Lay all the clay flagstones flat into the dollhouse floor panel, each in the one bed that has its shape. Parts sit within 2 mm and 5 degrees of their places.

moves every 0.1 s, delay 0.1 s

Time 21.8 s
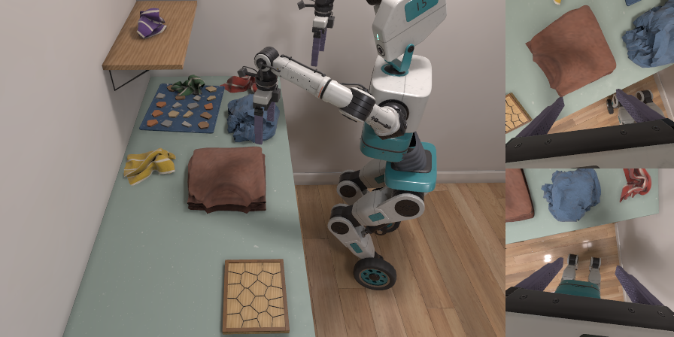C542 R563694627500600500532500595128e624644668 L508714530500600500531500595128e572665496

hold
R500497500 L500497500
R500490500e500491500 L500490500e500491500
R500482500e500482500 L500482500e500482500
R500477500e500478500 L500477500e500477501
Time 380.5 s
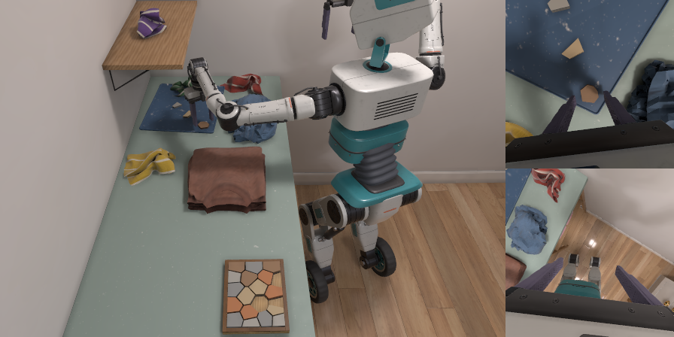C542 R586679645500600500592500538128e657629629 L444764612500600500585500553068e477709546

L500509500501500500460
L500505500501500500460
L500501500500500501460
hold
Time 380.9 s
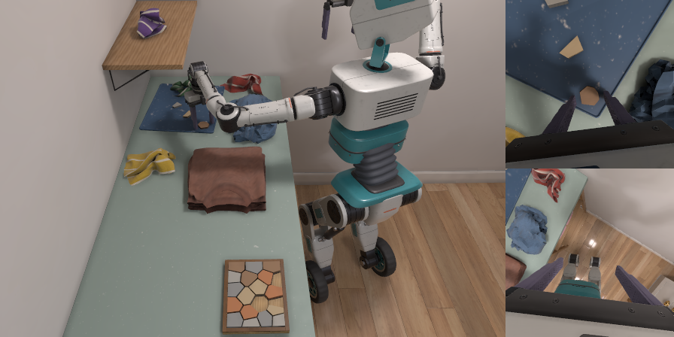C542 R586679645500600500592500538128e657629629 L444767612500600501585500553062e477710545

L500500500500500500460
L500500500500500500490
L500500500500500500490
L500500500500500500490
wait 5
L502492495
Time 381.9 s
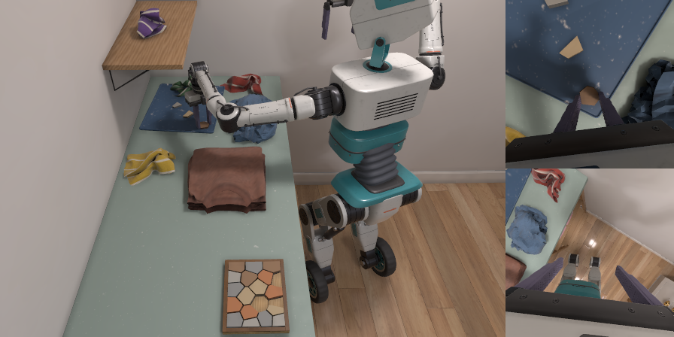C542 R586679645500600500592500538128e657629629 L444767612499600501585500553043e477710545

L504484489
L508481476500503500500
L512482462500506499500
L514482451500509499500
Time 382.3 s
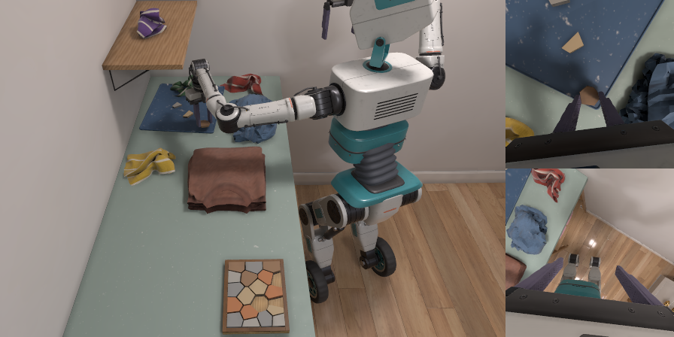C542 R586679645500600500592500538128e657629629 L446761606499600501586501552045e477707539

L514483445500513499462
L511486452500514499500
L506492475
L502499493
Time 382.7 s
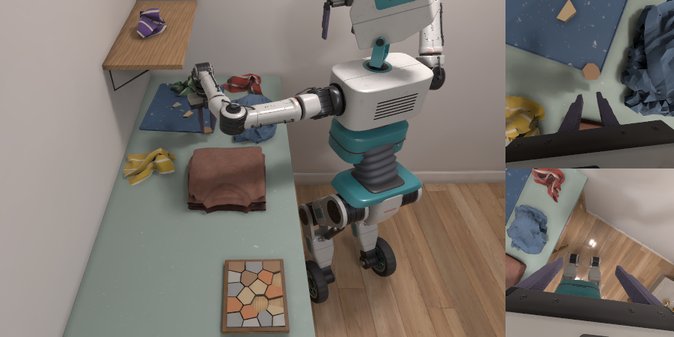C542 R586679645500600500592500538128e657629629 L451754585498600501593501536033e482691516

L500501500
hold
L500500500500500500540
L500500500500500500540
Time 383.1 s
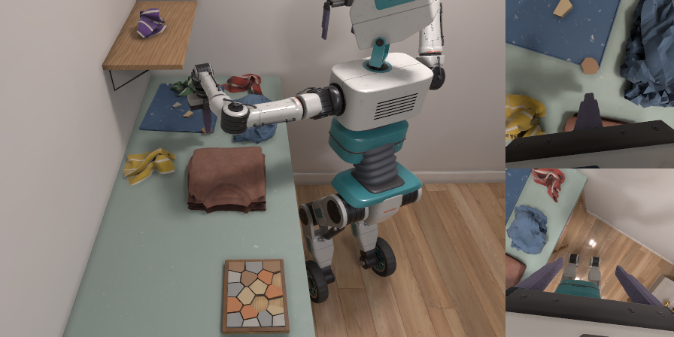C542 R586679645500600500592500538128e657629629 L452754583499600501594500535000e483690514

L500500500500500500540
L500500500500500500540
L500500500500500500540
L500500500500500500540
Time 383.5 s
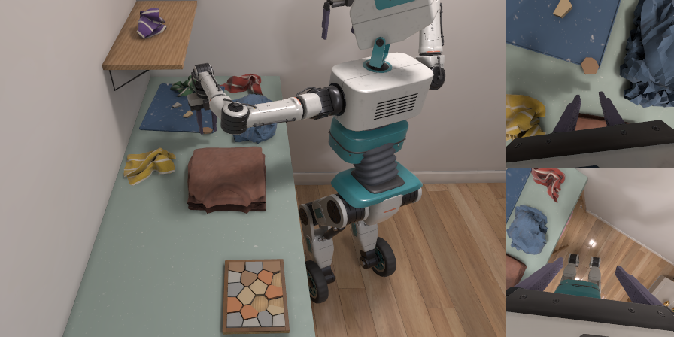C542 R586679645500600500592500538128e657629629 L452754583499600501594500535053e483690514

L500500500500500500536
hold
hold
hold
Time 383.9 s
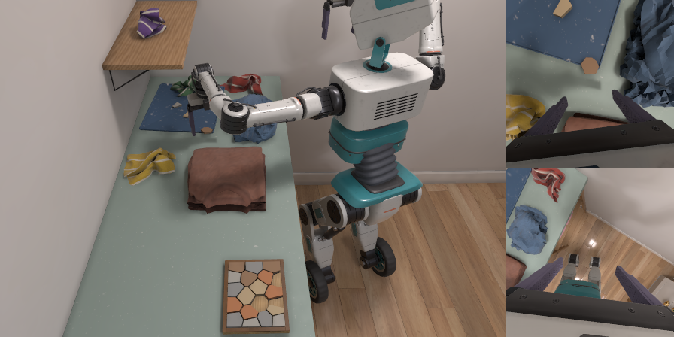C542 R586679645500600500592500538128e657629629 L452754583499600501594500535110e483690514

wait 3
L500500501
hold
hold
L499501501500500500460
L499506506500501500460
L498511511499504500460
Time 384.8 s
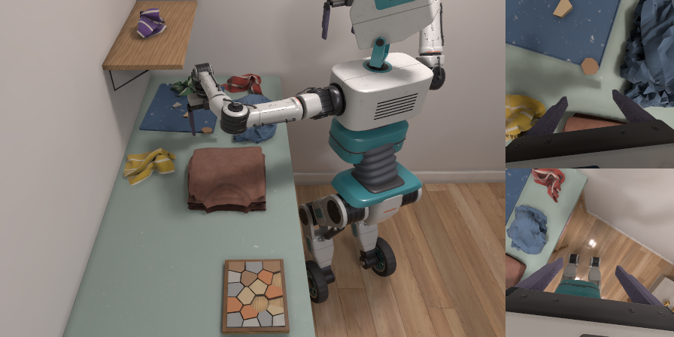C542 R586679645500600500592500538128e657629629 L451754584499600501594500535110e483690515

L497514518497510499500
L496514523495516499477
L495508525494521499500
L495502523493523500500
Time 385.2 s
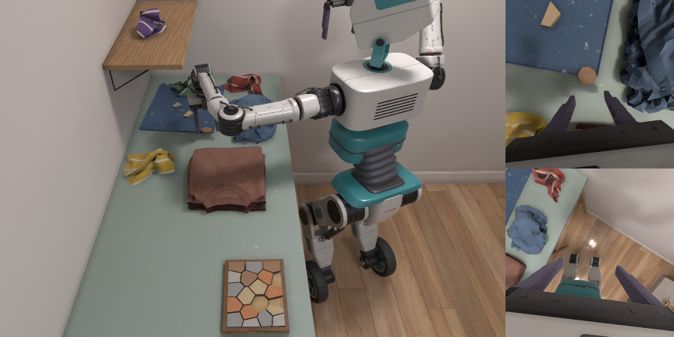C542 R585679645500600500592500538128e657629629 L450759591501600497598500521070e479699524

L496497520493521501500
L496496517494518501500
L497499514496513501500
L498503510498508501500
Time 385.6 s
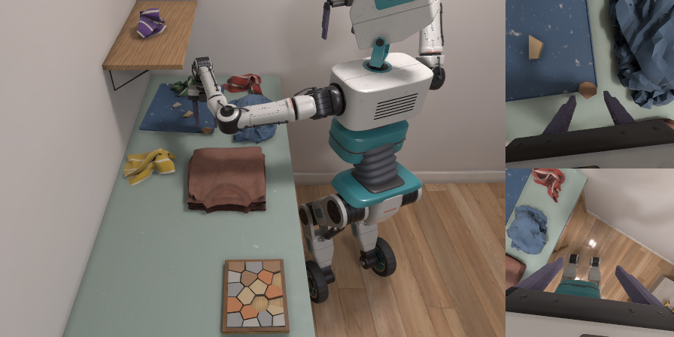C542 R586679645500600500592500538128e657629629 L448759600499599487599500489068e477708541

L499505505
L499506502
L499505500500500500500
hold
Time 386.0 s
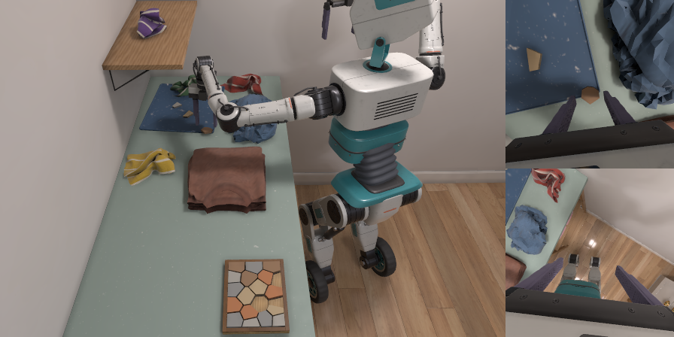C542 R586679645500600500592500538128e657629629 L448761603497599485598500482068e477710545

hold
hold
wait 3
L501506499
L501511498500499500500
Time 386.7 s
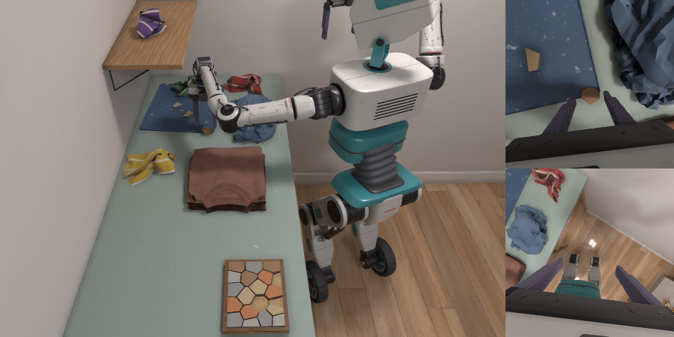C542 R586679645500600500592500538128e657629629 L448761603497599485598500482068e477710545

L500512497
L500509498500499500460
L500505499500500500460
L500502500500500500460
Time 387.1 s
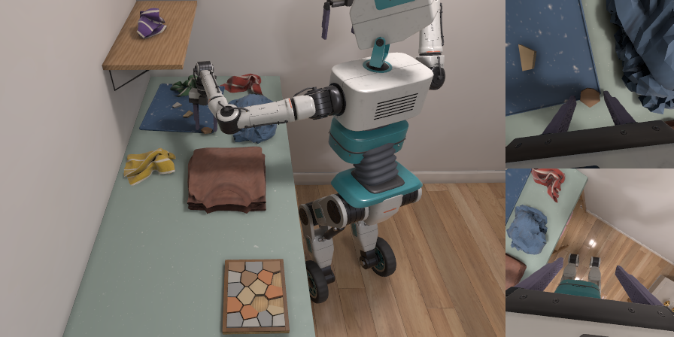C542 R585679645500600500592500538128e657629629 L448766602497599485599500483068e477711543

L500500500500500500460
L500500500500500500490
L500500500500500500490
L500500500500500500490
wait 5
L501490500
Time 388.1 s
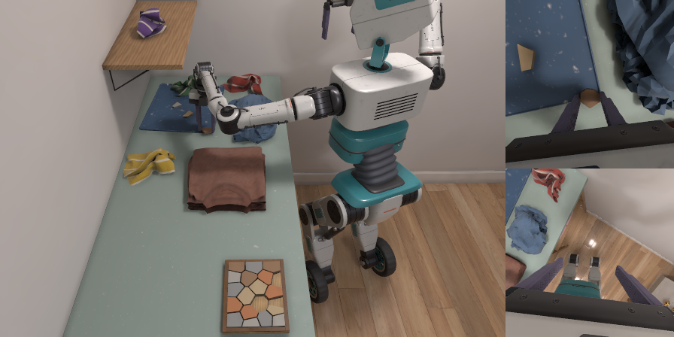C542 R586679645500600500592500538128e657629629 L448766602497599485599500483048e477711543

L501478498500501500500
L505470489501509500500
L510469477502519499500
L510474462502528498500
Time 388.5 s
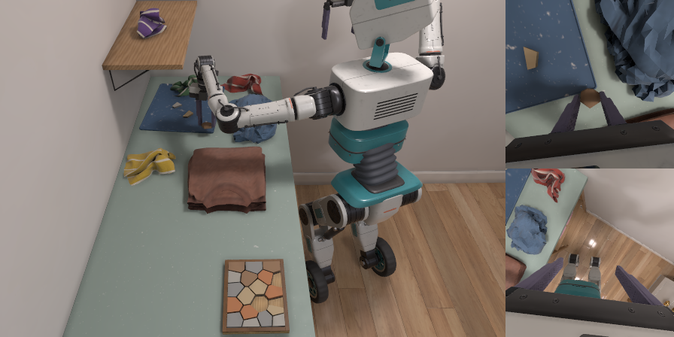C542 R585679646500600500592500538128e657629629 L449757599496599487596501474048e477708541

L507480450502535498500
L504484443503538497500e523447432
L501486441503539496500e533448436
L497487440503539496500
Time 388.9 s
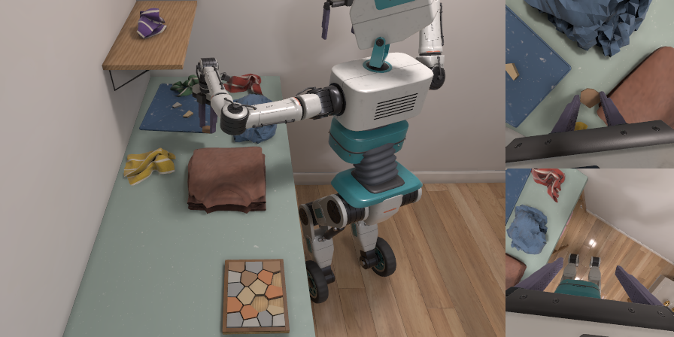C542 R586679645500600500592500538128e657629629 L452748577493600493570500429048e482691515

L494487441502538496500
L492487443501537496500
L491489447500535496500
L490491455500531497500
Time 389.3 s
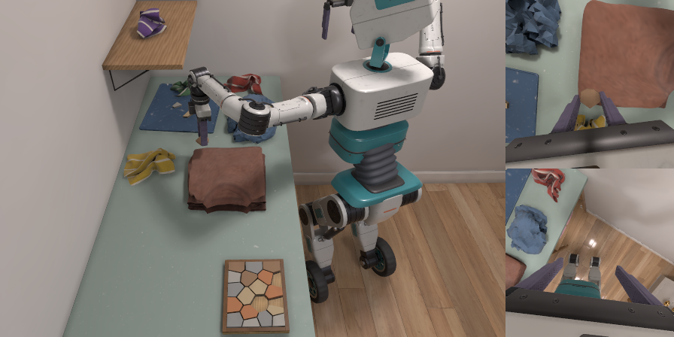C542 R586679645500600500592500538128e657629629 L449743552497600500521501402048e498677495

L490493463500525498500
L491495473499517499500
L492497482499509499500
L495499491499504500500
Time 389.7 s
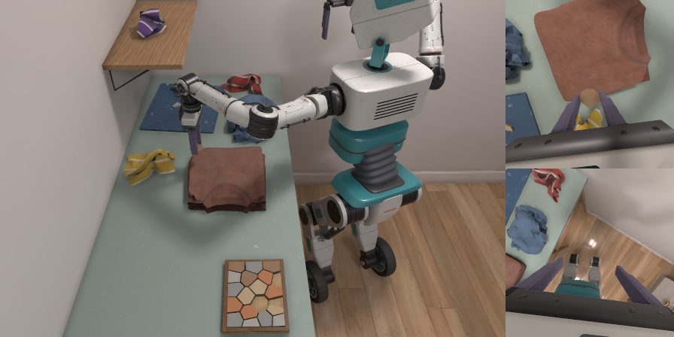C542 R586679645500600500592500538128e657629629 L445740537500600501489501401048e504676490

hold
hold
B499500501
B493500508
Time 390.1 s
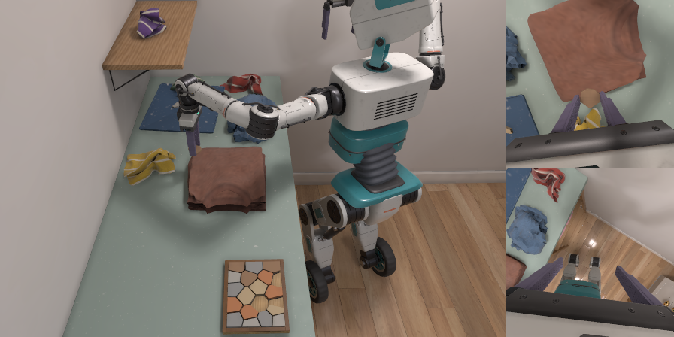C542 R586679645500600500592500538128e657629629 L444740536500600500487500401048e504676490

B481500521
L500499497 B466499536
L501499496 B454498549
R500499497 L501499497 B446497559
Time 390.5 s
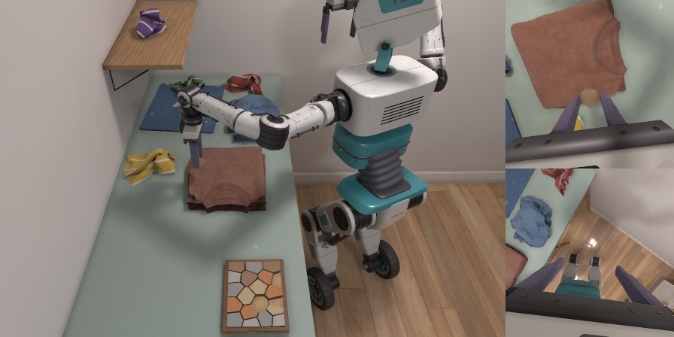C542 R583679634500600500589500545128e656629624 L451740513500600500495500400048e511676476

B441496565
B439496566
L501500499 B441497564
B447497558
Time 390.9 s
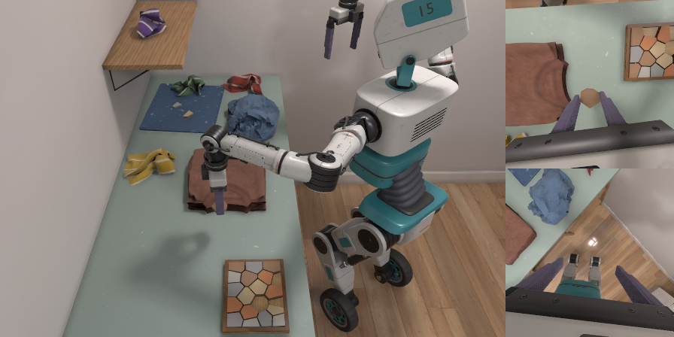C542 R581679603500600500579500562128e654629609 L475740459500600500514500401048e541676436

L500500501 B456498549
B468498536
L499500503 B481499522
R499501503 L498500503
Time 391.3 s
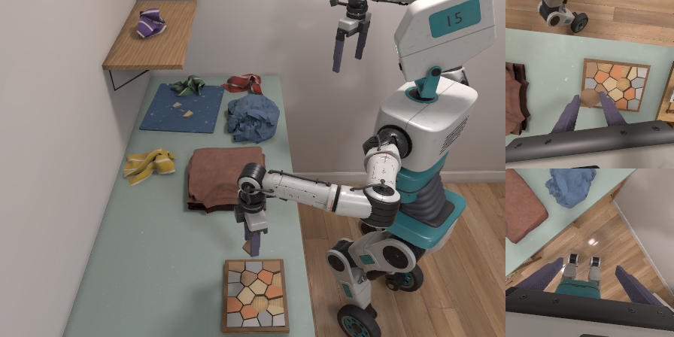C542 R583679582500600500570500572128e655629596 L498740425499600501528501404048e569676408

L498500503
hold
hold
hold
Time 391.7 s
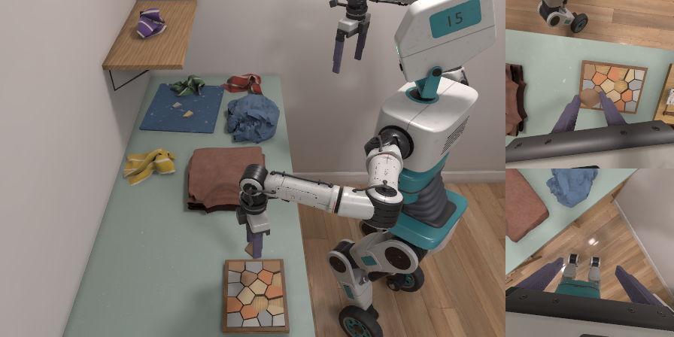C542 R583679582500600500569500572128e655629596 L498740425500600500528500404048e571676407

hold
hold
L501503492
L503507482
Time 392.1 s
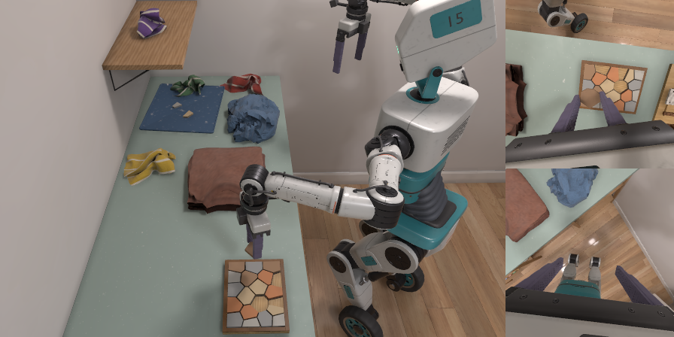C542 R583679582500600500569500572128e655629596 L498740424500600500528500404048e571676406

L504511471500499500500
L506514464
L506519458500498500500
L507523457
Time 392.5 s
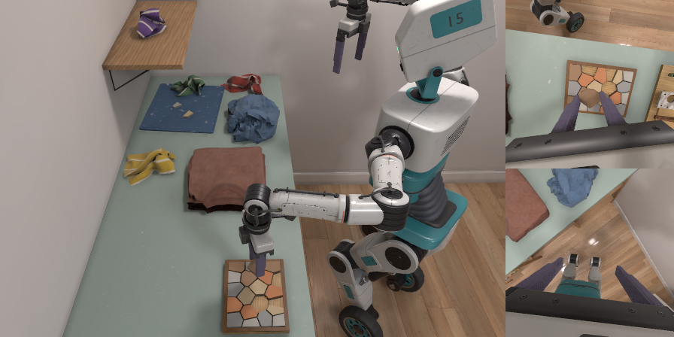C542 R583679582500600500569500572128e655629596 L500745411500600500529500404048e575677405

L505526466499499500500
L503527476499499500500
L502524487
L501520495
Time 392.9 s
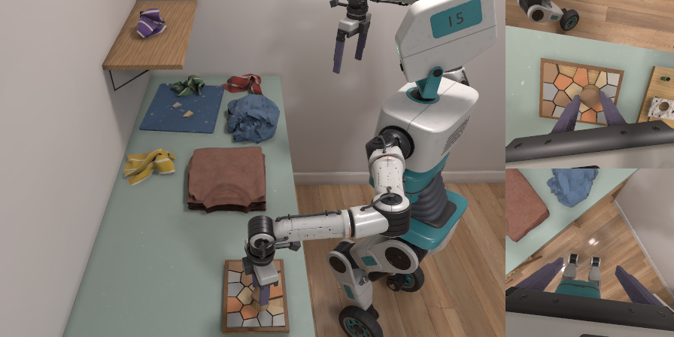C542 R583679582500600500569500572128e655629596 L502757397501600500531500405048e576680404

L500513499
L500507500
L500504500
hold
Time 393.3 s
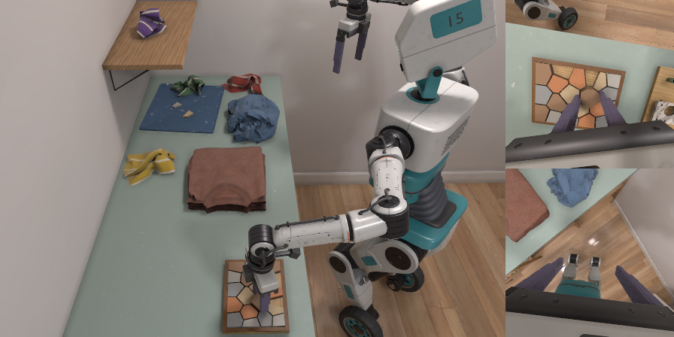C542 R583679582500600500569500572128e655629596 L503762396500600500531500405048e576682404

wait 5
L500500501
L500501502
L500502502
L500503501
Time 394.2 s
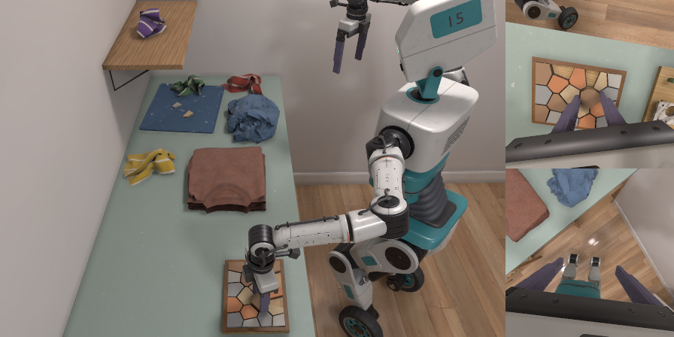C542 R583679582500600500569500572128e655629596 L502762397500600500531500405048e576682404

L500503500
L500504500
L500503500
hold
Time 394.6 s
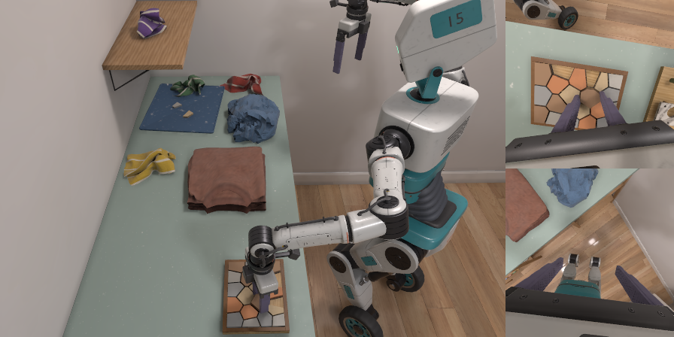C542 R583679582500600500569500572128e655629596 L502764397500600500531500405048e576682404

L500500500
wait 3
L500500500
hold
hold
L500500500500500500510
L500500500500500500505
L500498500
L500497500500500500490
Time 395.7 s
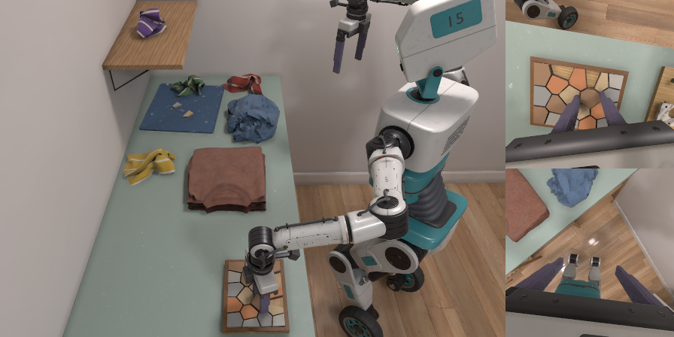C542 R583679582500600500569500572128e655629596 L502764397500600500531500405057e576682404

L501498500500500500465
hold
hold
hold
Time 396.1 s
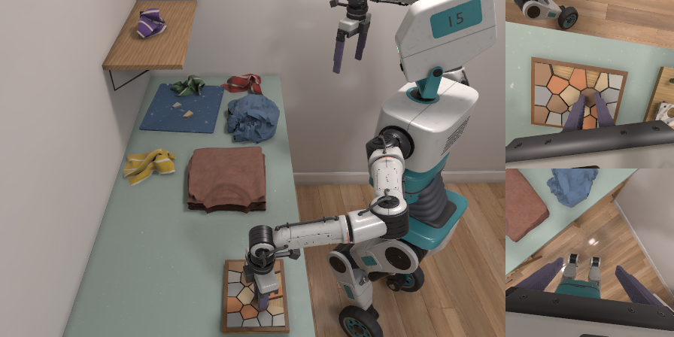C542 R583679582500600500569500572128e655629596 L503763397500600500531500405023e576682404

L500501500
L500503500
L499503500
L499502500
L500502500
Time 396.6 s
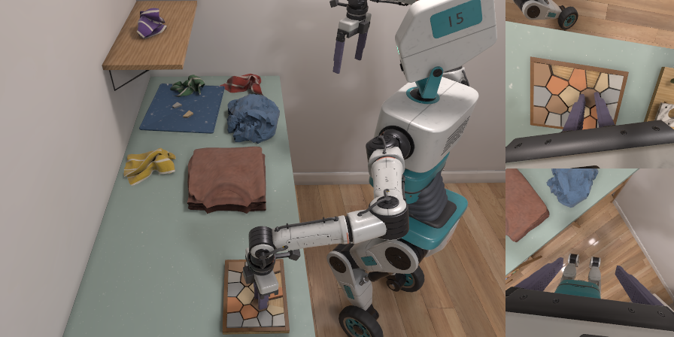C542 R583679582500600500569500572128e655629596 L503764397500600500531500405023e576682404

hold
hold
L500491503
L499481507500500500540
L496476519500499500540
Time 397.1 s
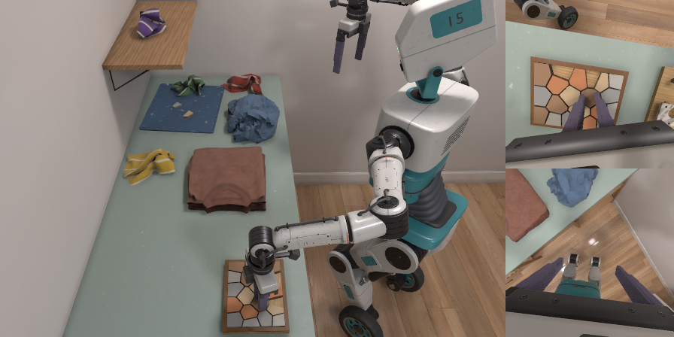C542 R583679582500600500569500572128e655629596 L502763398500600500531500405023e576682404

L492477532500497500540
L489482545500496500540
L488487554500496499540
L487491557501496499534
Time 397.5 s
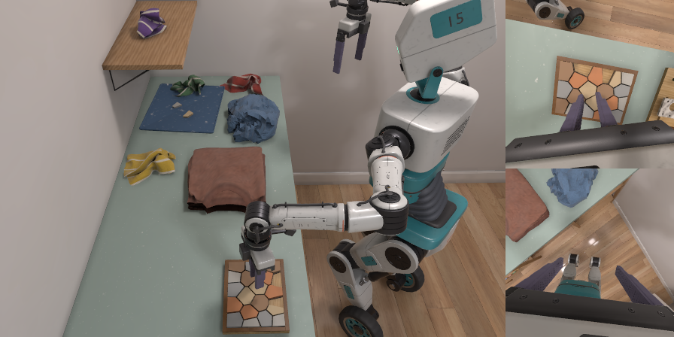C542 R583679582500600500569500572128e655629596 L499753411500600500535500406040e574679405

L486494558501495500500
L486495558500495500500
L486495558500496500500
L487496555501496500500
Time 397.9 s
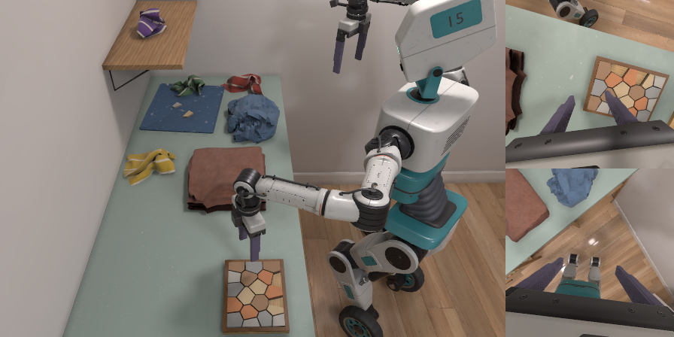C542 R583679582500600500569500572128e655629596 L493750436500600500541500409074e563680409

L488497552501497500500
L490498544501498500500
L491498536501498500500
L493498526
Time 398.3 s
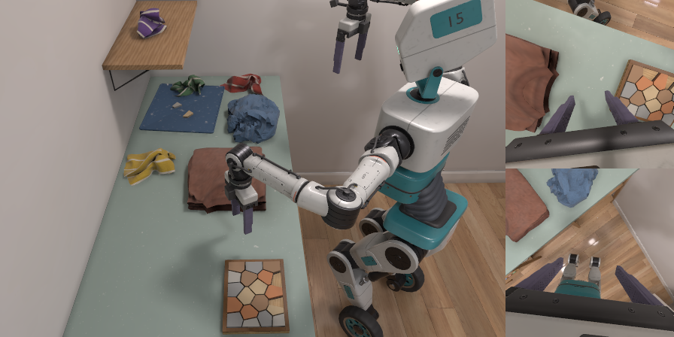C542 R583679582500600500569500572128e655629596 L488749458500600500545500411074e549686415

L496499518
L498500509
hold
hold
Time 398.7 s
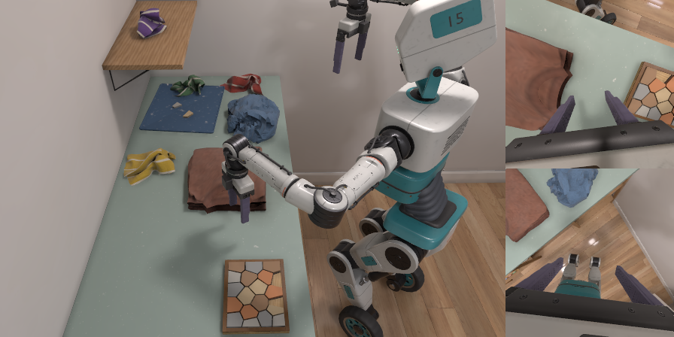C542 R583679582500600500569500572128e655629596 L486748467500600500546500411074e543690419

L500500500 B501500499
B506500493
B516500481
L499500502 B527499466
B537498453
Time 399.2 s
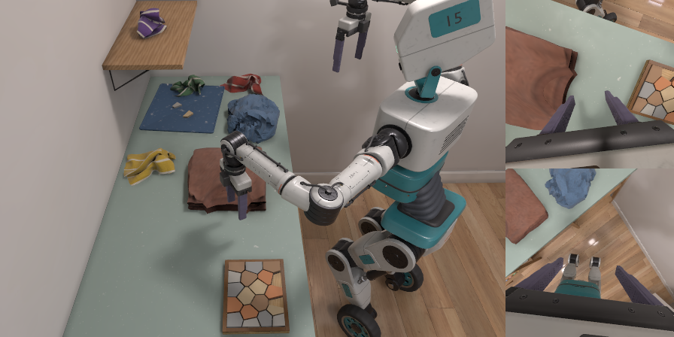C542 R583679585500600500571500570128e655629597 L483748472500600501544501410074e539690424

R500501502 B545498443
L500500501 B551497435
R500500501 B556496430
L500500502 B558496427
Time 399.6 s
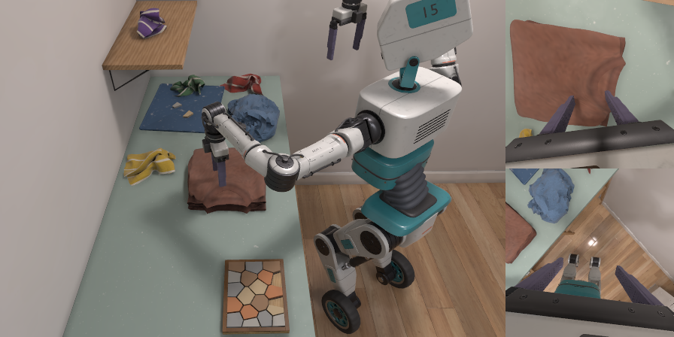C542 R583679608500600500582500558128e656629609 L466748515500600501528501404074e513690457

B557496427
B555497430
B551497436
B544497444
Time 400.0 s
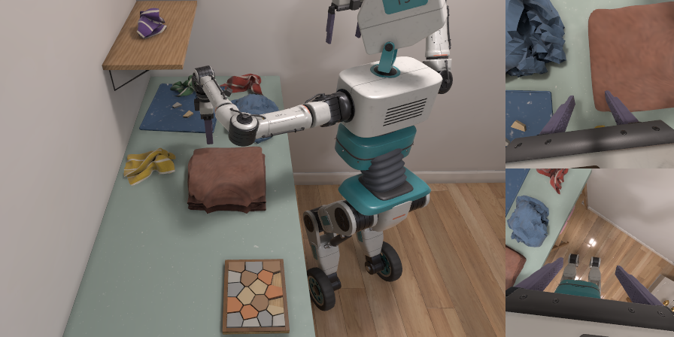C542 R589679639500600500592500538128e661629623 L454748574501600500507500400074e487691507

B535498454
L501499498 B526499466
L500500497 B516500480
hold
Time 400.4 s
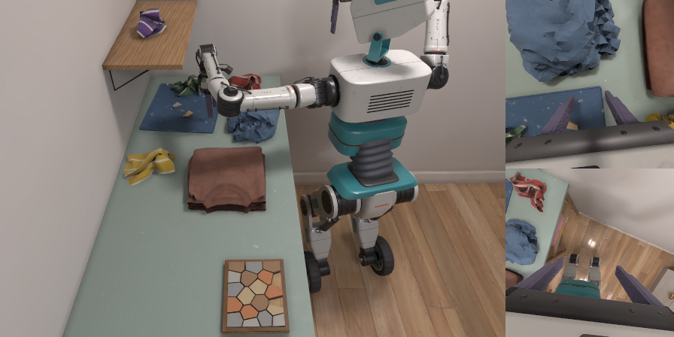C542 R598679658500600500597500525128e666629632 L455748613501600500492500400074e477691542

R499500498 L499499498
hold
L500500500
hold
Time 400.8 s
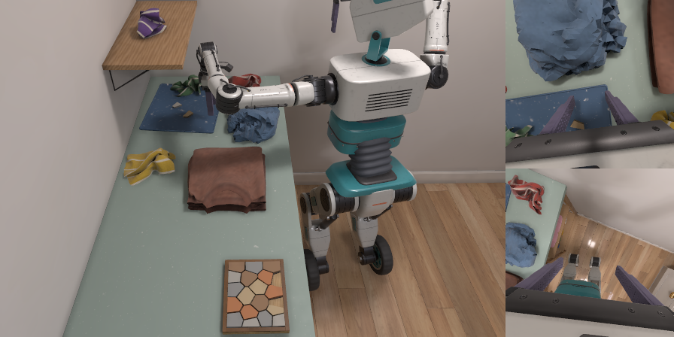C542 R598679659500600500597500523128e666629632 L454748615501600500491500400074e477690544

hold
hold
L504506504
L506513509500501500500
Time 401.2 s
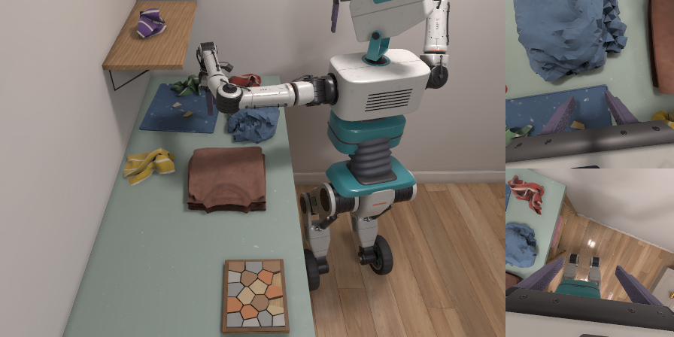C542 R598679659500600500597500523128e666629632 L455748615500600501491501400074e477690544

L498521513
L485525518500501500500
L470521522500501500500
L459514524500501501500
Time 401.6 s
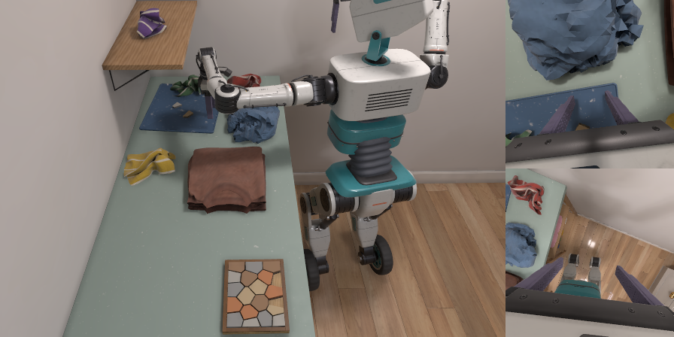C542 R598679659500600500597500523128e666629632 L451757622501600500489500401074e475694549

L456507522
L457503520500501501500
L463501516
L470501513
